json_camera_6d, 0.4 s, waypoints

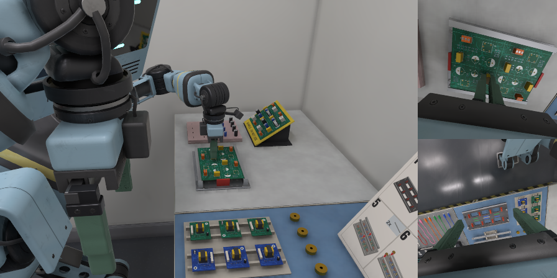R -101 81 325, 0 89 47, -10 -46 88, 110. L 15 49 1024, 0 89 46, 9 46 -88, 7. Base. Camera 570, 1 -88 -47
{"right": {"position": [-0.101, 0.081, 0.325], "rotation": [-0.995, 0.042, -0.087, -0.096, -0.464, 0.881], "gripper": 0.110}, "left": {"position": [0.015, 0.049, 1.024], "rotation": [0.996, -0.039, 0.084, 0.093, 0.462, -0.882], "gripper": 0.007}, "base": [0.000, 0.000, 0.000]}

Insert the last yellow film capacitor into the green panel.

{"right": {"position": [-0.100, 0.081, 0.325], "rotation": [-0.995, 0.041, -0.087, -0.096, -0.463, 0.881], "gripper": 0.110}, "left": {"position": [0.015, 0.051, 1.024], "rotation": [0.996, -0.047, 0.080, 0.093, 0.460, -0.883], "gripper": 0.000}, "base": [0.000, 0.000, 0.000]}
